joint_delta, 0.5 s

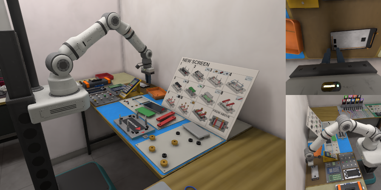R joints -9 54 81 0 41 5, 702 103 861, 7 1 -100, -7 100 0, 18. Torso joints 543. Base. Camera -90 -1068 1305, 49 79 -37, 84 -54 -3

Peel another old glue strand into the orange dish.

R500514497500491500500 B500500500
